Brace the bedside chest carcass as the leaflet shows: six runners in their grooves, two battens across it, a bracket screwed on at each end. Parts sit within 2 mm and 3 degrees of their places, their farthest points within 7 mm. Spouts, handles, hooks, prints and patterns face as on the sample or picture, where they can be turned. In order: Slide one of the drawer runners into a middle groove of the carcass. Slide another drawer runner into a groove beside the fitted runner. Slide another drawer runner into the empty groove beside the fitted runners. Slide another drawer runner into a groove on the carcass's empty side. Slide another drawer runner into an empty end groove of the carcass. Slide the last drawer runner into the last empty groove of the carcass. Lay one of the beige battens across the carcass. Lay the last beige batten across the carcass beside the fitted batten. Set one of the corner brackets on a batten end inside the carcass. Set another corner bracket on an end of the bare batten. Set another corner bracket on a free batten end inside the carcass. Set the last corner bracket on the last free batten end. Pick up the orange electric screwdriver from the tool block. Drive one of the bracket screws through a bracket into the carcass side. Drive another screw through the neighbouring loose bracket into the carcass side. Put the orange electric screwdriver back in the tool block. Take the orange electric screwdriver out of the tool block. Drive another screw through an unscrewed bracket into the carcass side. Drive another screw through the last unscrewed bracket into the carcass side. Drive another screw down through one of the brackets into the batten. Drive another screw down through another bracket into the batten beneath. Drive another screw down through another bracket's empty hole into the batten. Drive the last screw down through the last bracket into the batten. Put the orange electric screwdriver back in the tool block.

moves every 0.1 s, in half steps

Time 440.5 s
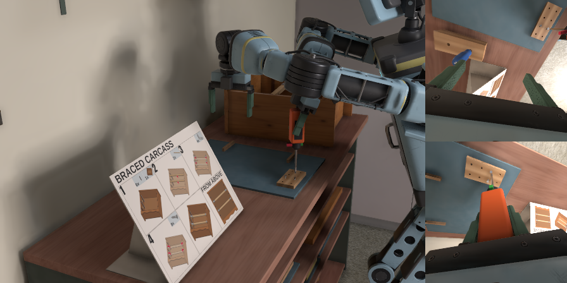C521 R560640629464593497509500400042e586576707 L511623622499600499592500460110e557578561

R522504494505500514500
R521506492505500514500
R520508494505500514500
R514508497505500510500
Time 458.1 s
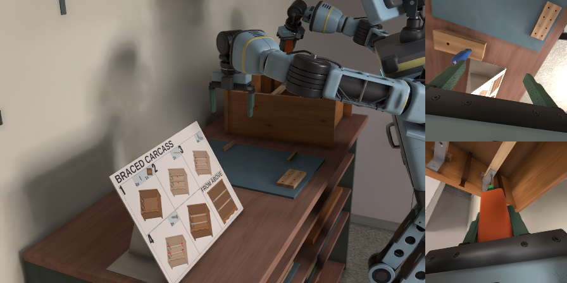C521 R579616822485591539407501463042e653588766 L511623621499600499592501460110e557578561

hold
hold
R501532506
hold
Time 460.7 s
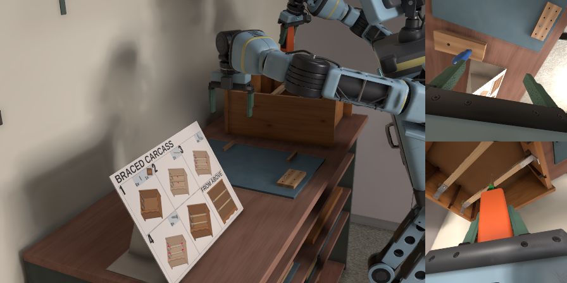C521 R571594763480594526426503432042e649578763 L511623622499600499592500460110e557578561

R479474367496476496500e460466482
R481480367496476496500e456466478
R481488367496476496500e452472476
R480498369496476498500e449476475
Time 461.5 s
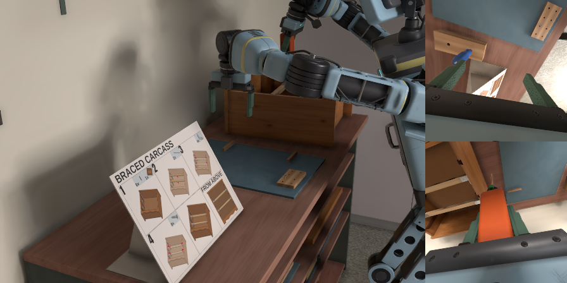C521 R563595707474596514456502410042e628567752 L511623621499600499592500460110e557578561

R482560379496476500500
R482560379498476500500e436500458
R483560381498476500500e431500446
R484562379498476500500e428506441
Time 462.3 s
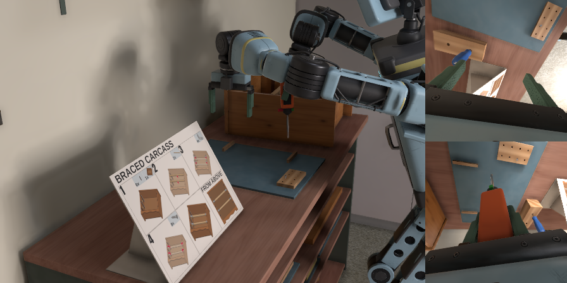C521 R555622655470595502492500400042e598570727 L511623621499600499592500460110e556579561

R486560391498478504500
R488560411498482502500
R490554435498486502500
R494540460
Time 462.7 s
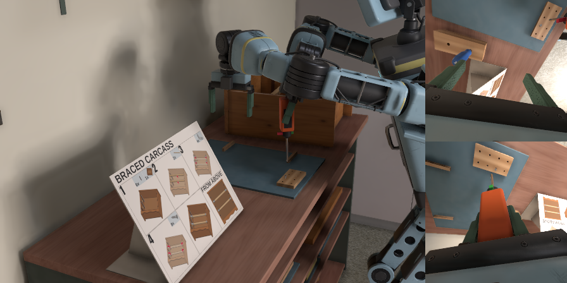C521 R553635636468595498505500400042e588576712 L511623621499600499592500460110e556579561

R498528482498496500500
R499514494
R500504498
hold
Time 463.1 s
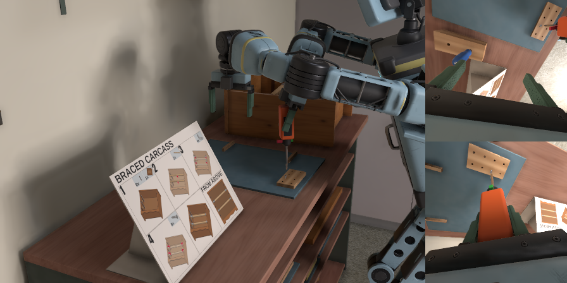C521 R552639633468595496507499400042e587579710 L511623622499600499592500460110e556579561

hold
R502500504498500502500
R505502508494500503500
R507506513490502505500
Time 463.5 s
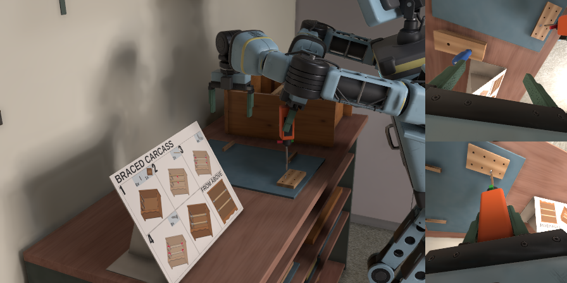C521 R553639634466594494507496400042e587579712 L511623621499600499592500460110e556579561

R510508519489502507500
R512510521485500507500
R512510521485500507500e523512550
R510510517488502505500
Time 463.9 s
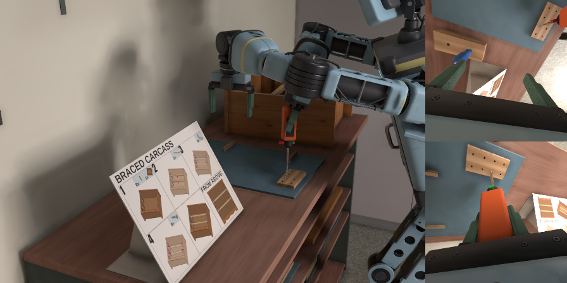C521 R555641639461591484507486401042e591582722 L511623622499600499592501460110e556579561

R505508512492502505500
R503510506
R498500502498500502500
hold
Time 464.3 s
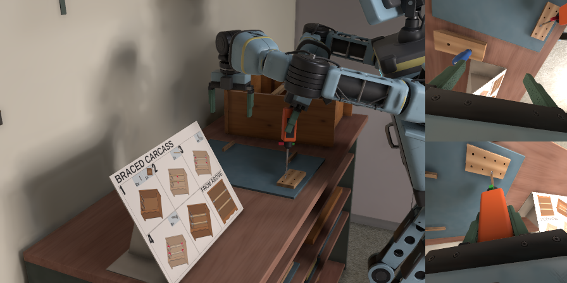C521 R555643640459589482507483402042e592584725 L511623621499600499592500460110e557578561

hold
hold
R500502498
R498504498
R498504498
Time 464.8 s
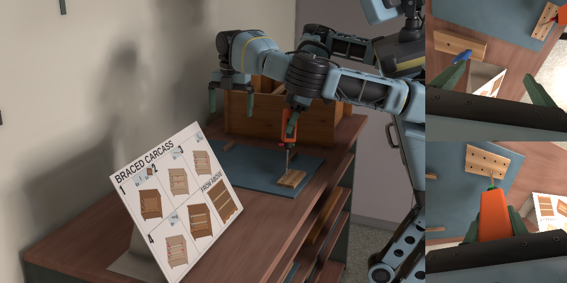C521 R555644640459589482507483402042e592584725 L511623621499600499592500460110e557578561

hold
R500500500
hold
R500500500
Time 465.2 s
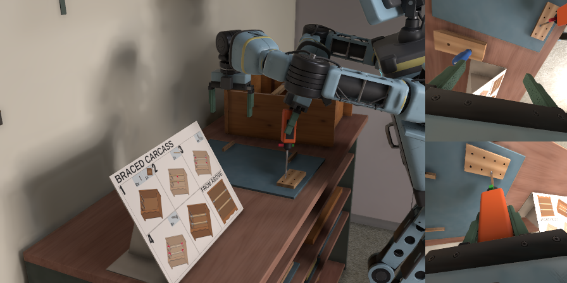C521 R555644640459589482507483402042e592585725 L511623621499600499592500460110e557578561

R500500500
R500502500
hold
hold
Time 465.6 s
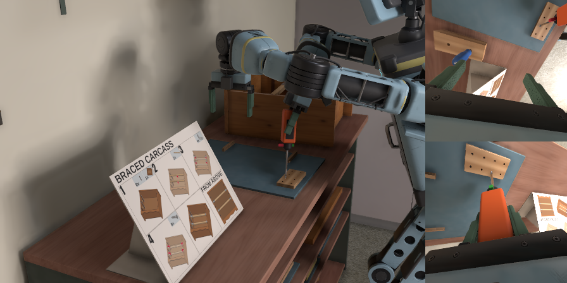C521 R555644640459589482507483402042e592585725 L511623621499600499592500460110e557578561

hold
hold
R500504500
hold
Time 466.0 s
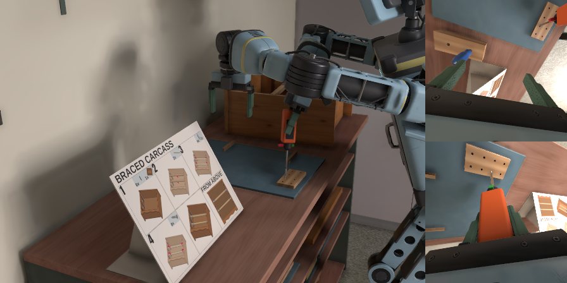C521 R555644640459589482507483402042e592585725 L511623621499600499592500460110e557578561

hold
hold
hold
hold
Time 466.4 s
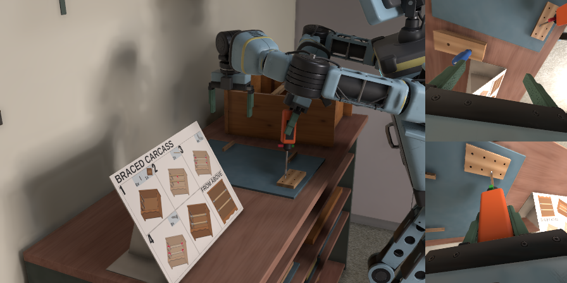C521 R555645640459589482507483402042e592585725 L511623621499600499592500460110e557578561

hold
hold
R500496500
R500490502
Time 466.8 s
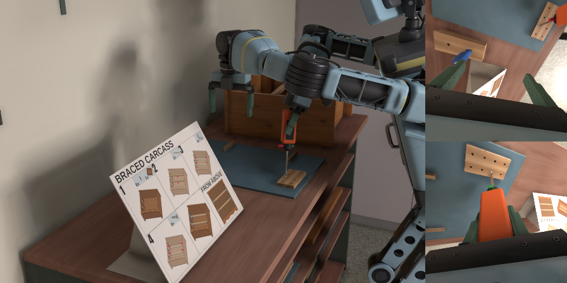C521 R555645640459589482507483402042e592585725 L511623621499600499592500460110e557578561

R500478504
R500468504
R502464502
R500466500
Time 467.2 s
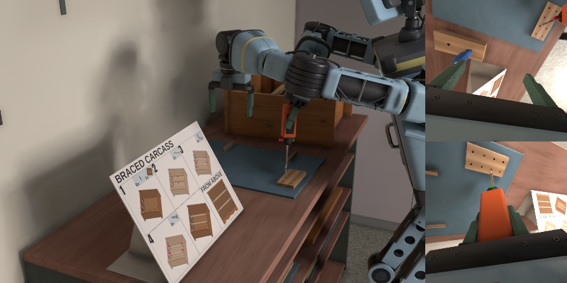C521 R555639640459589482507483402042e593582726 L511623621499600499592500460110e557578561

R500478500
R500490500
hold
hold
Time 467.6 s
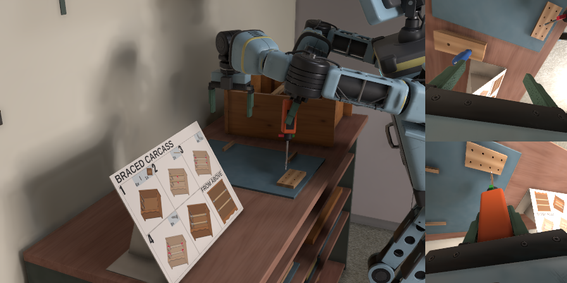C521 R555636640459589482507483402042e594581726 L511623621499600499592500460110e557578561

R505490510500502498500 L500484500
R512478523500506496500 L500468500
R522458544497514494500 L502452502
R530442563497520492500 L502444502
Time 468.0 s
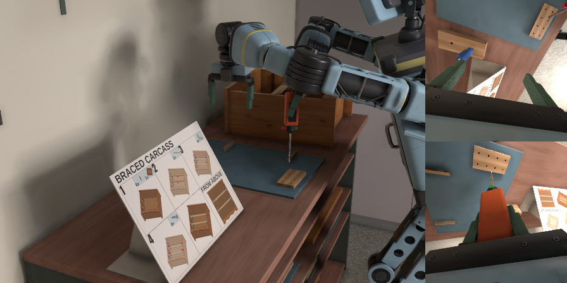C521 R558630647461591484499482402042e597578730 L511615621499600499592500460110e557575562

R538426579499524490500e557460555 L502446500
R543418588499526488500e570458560 L502460500
R545414592499528488500e574464559 L500480500
R543414594499528490500e575470551 Le502494502
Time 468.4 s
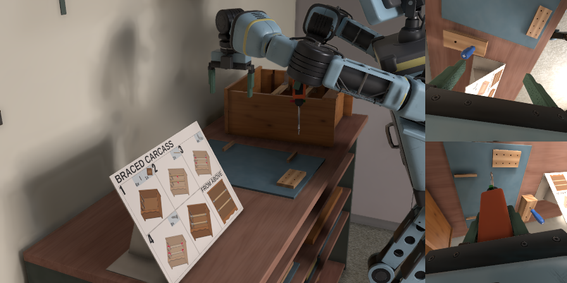C521 R568612667466593490478482404042e611570743 L511608622499600499592501460110e559571565

R541420595501528490500e575478547
R538426599501528488500e575488545
R528438608501530490500e572498541
R521460617501530490500e568512540
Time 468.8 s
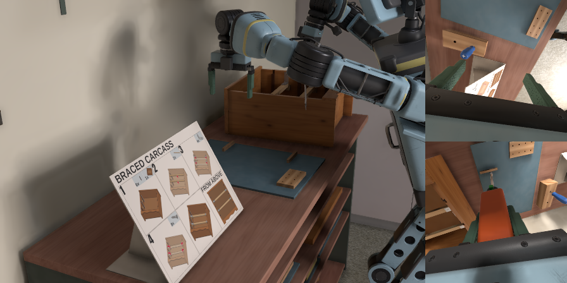C521 R575598689471596497456484411042e628568753 L511609621499600499592500460110e559571565

R512476625501530492500e566522538
R507490632503530492500e562532536
R503498634503530492500e555532529
R501496635503530494500e550528523
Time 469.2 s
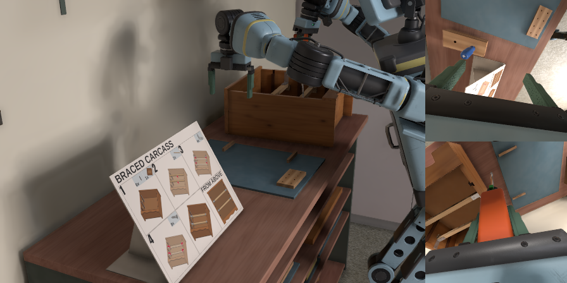C521 R577596718477597503437488423042e641574761 L511609622499600499592500460110e559571565

R503496636503530494500e544524518
R503496638505530493500e533520513
R501498639505530493500e527516509
R501498637505530493500
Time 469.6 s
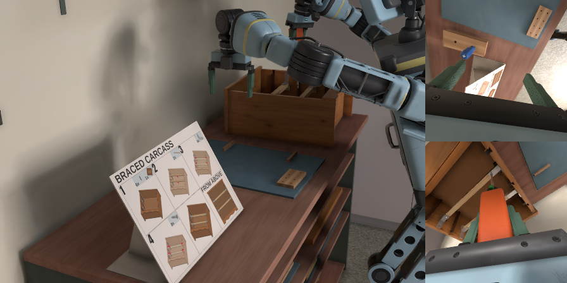C521 R577595747484598510421493439042e649579764 L511608622499600499592500460110e559571565

R503498636506530495500
R503498636508530495500
R503496638508530497500
R503496636508530497500e490494497
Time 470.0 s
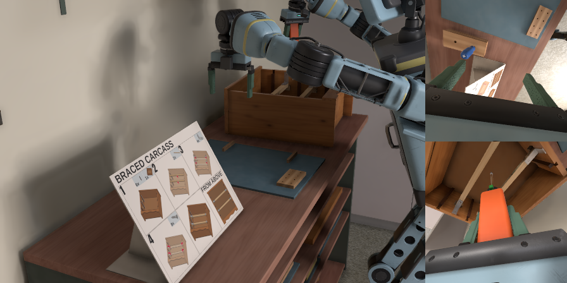C521 R578595777489598517409497458042e650581764 L511608622499600499592500460110e559571565

R503498636508530497500e481482492
R501496635510530497500
R506496624510528497500
R506490610510526499500
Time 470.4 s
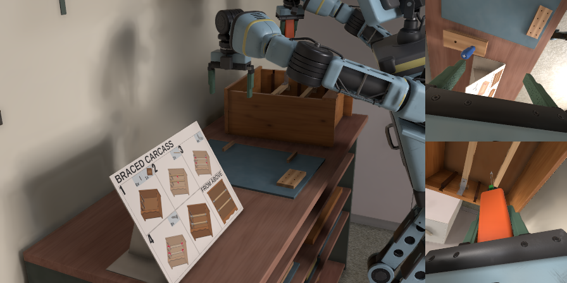C521 R579594805495597523402501478042e644577762 L511608622499600499592500460110e559571565

R522496604510526499500
R542494601510526499500
R569492590510528499500
R596488575512530499500
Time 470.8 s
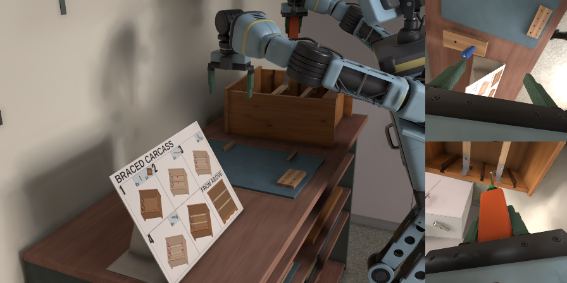C521 R590593825501596529400502499042e638574759 L511608622499600499592500460110e559571565

R615488565512530499500
R622488559510528499500
R613488552510526501500
R599490545510524501500
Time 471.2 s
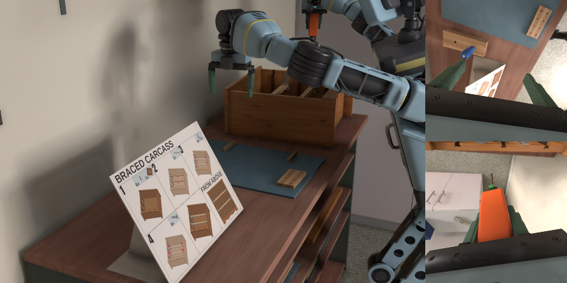C521 R615591837507593535402500520042e651576763 L511608622499600499592500460110e559571565

R575492533508518499500
R548492522506512499500
R525494512
R510496503
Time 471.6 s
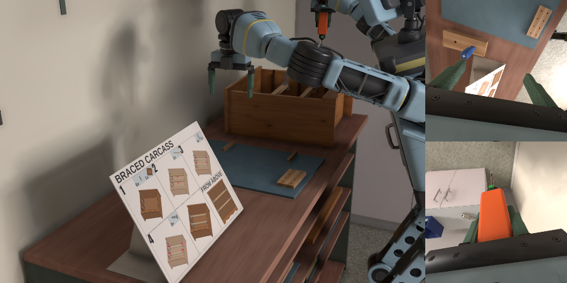C521 R625591842510592538404499527042e656577764 L511608622499600499592500460110e559571565

hold
hold
hold
B502503499
B506508496
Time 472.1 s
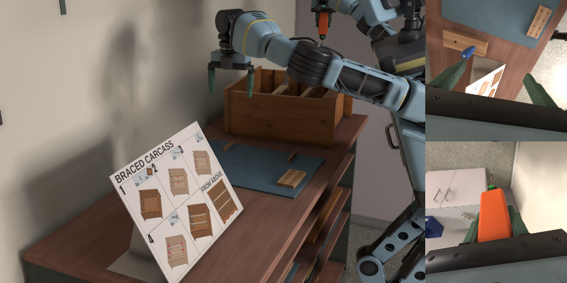C521 R625591842510592538404499527042e656577764 L511608622499600499592500460110e558571564

L498500496 B511514494
B516519492
B520524489
B523528487
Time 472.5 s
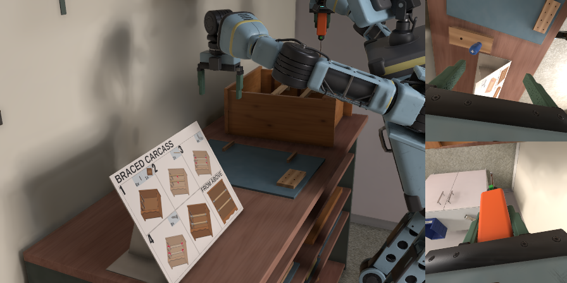C521 R622591835511592537405499530042e652577758 L501608618499600499591500457110e549571561

B525531486
B526533485
B528534484
B528534484
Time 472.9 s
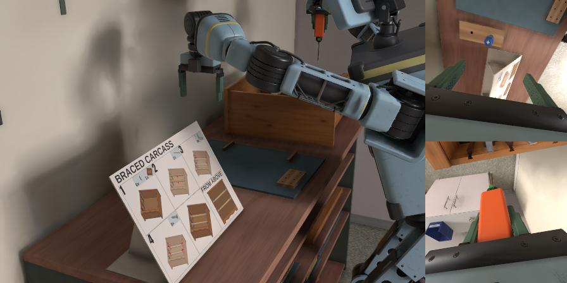C521 R617590824513592537406499534042e644577746 L486608614499600499588500453110e532571554

R498498500 B528534485
R500498500500502500500 B527533486
B525531486
B522527487
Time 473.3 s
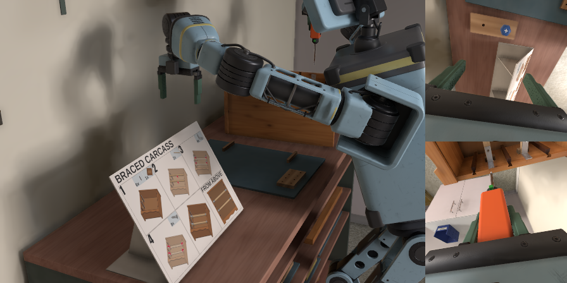C521 R612590815515592536408500539042e634577735 L471608610499600499586500449110e514571548

B518523490
B515518492
B511513494
B506508496
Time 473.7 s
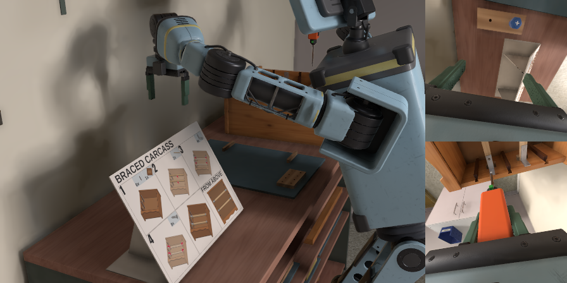C521 R609590810516592536409500541042e629577729 L464608609499600499585500447110e504571546

hold
hold
hold
hold
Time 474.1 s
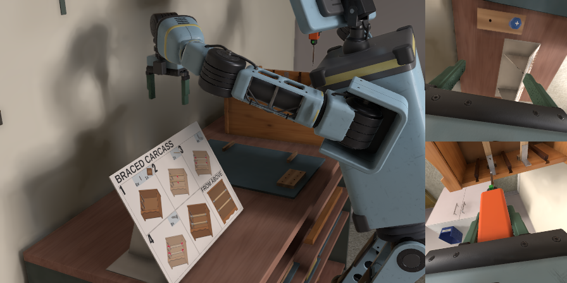C521 R610591810516592536409499542042e629577728 L464608609499600499585500447110e503571545

hold
hold
hold
hold
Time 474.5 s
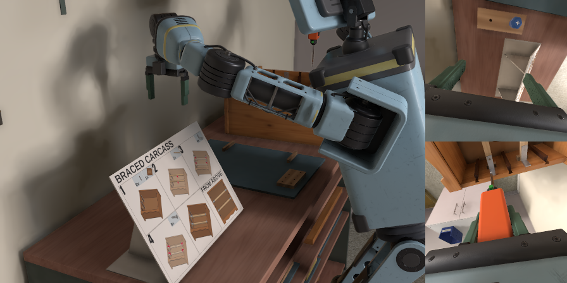C521 R609591810516592536409500542042e629577728 L464608609499600499585500447110e503571545

R498512498
R496528498
R498546498
R498556498
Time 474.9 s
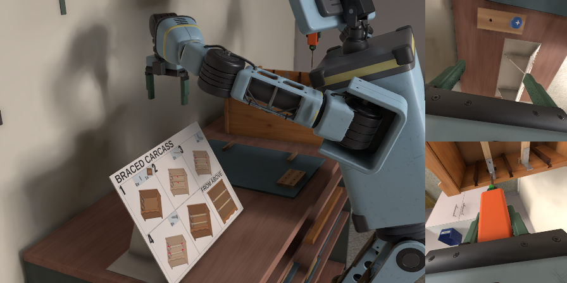C521 R608598810516592536409500542042e632582729 L464608609499600499585500447110e503571545

R498556498
R498544498500498500500
R498526498
R500510498
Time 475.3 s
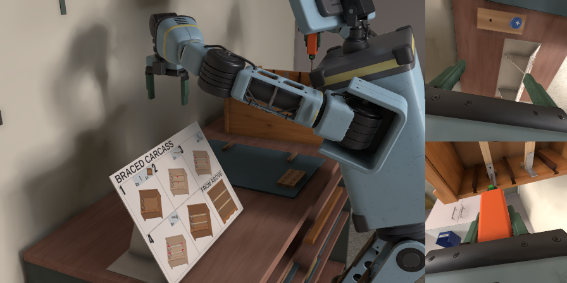C521 R608607810516592536409500541042e637588730 L464608609499600499585500447110e503571545

hold
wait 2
R500502498
R500506496
R501512494
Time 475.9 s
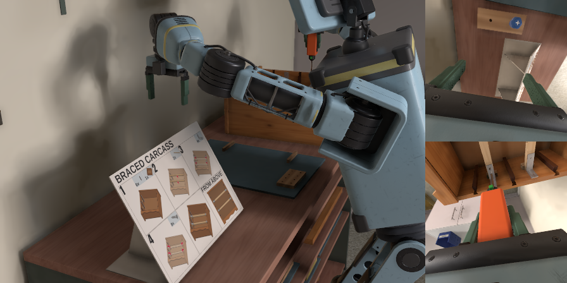C521 R608608809516592536409500541042e638589730 L464608609499600499585500447110e503571545

R501518494
R502518496
R500512498
R500506498
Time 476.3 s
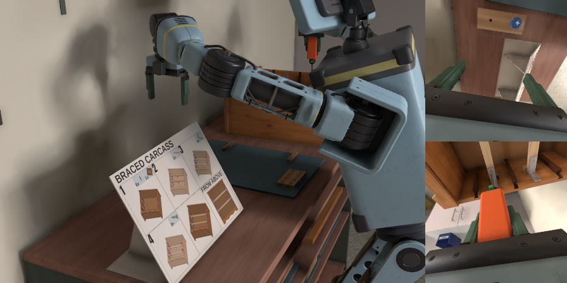C521 R608612809516592536409500541042e640591730 L464608609499600499585500447110e503571545

R500502498
hold
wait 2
R500498500
R500502502
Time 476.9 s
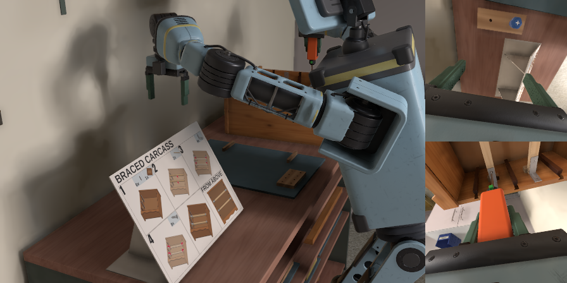C521 R609613809516592536409500541042e640591730 L464608609499600499585500447110e503571545

R500504502
R500504502
R502504500
R502504500
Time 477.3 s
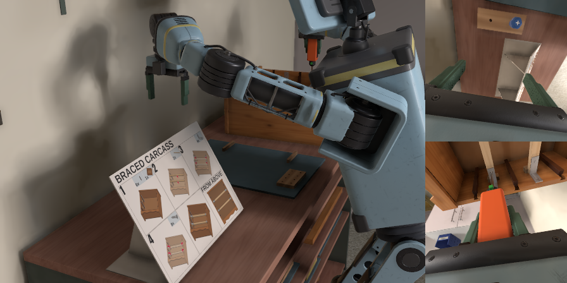C521 R609614809516592536409500541042e640592730 L464608609499600499585500447110e503571545

hold
hold
hold
R500500500
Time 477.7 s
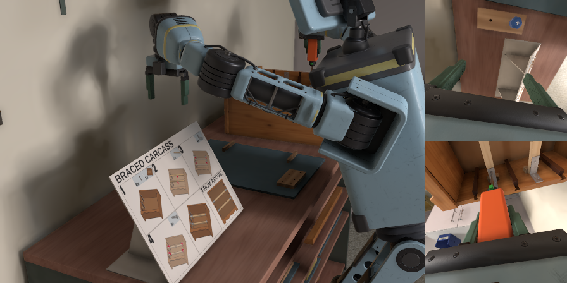C521 R609614809516592536409500541042e640592730 L464608609499600499585500447110e503571545

R500502500
R500506500
hold
hold
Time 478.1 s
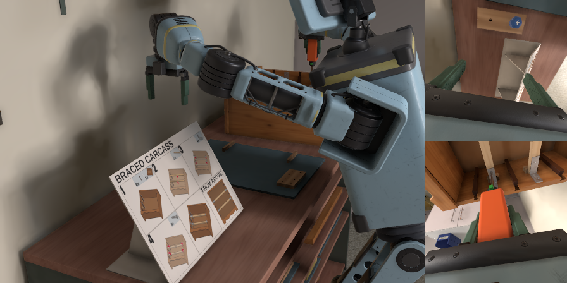C521 R609614809516592537409500541042e641592730 L464608608499600499585500447110e503571545

hold
R502508500
hold
hold
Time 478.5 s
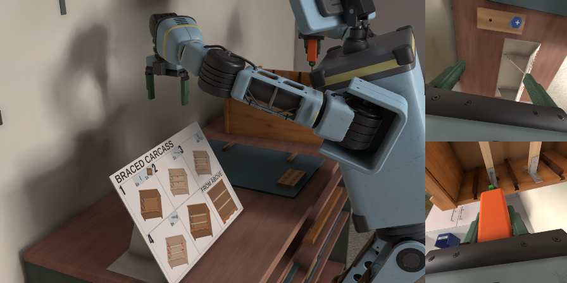C521 R608614809516591537408500540042e641592730 L464608608499600499585500447110e503571545

hold
hold
hold
hold
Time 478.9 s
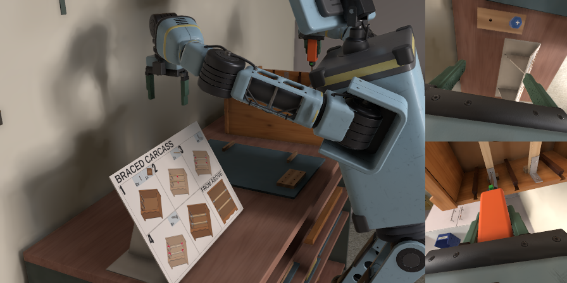C521 R608614809516591537408500540042e641592730 L464608608499600499585500447110e503571545

hold
hold
hold
hold
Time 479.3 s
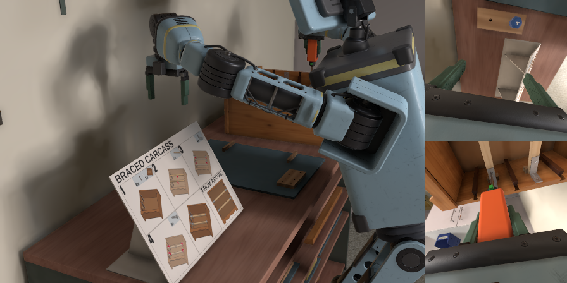C521 R608614809516591537408500540042e641592730 L464608608499600499585500447110e503571545

R502508502
R502510502
hold
hold
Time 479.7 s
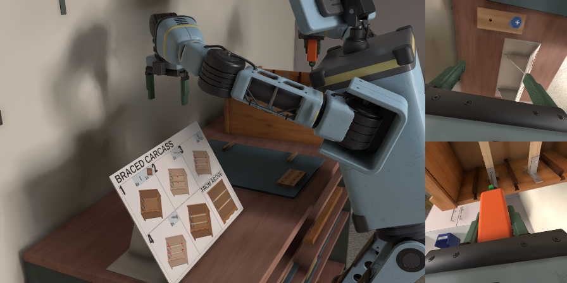C521 R608615809516591537408500540042e641592730 L464608608499600499585500447110e503571545

R502512502
hold
hold
hold
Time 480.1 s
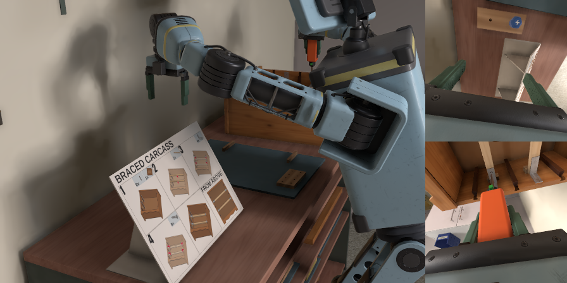C521 R608615809516591537408500540042e641592730 L464608608499600499585500447110e503571545

hold
hold
hold
hold
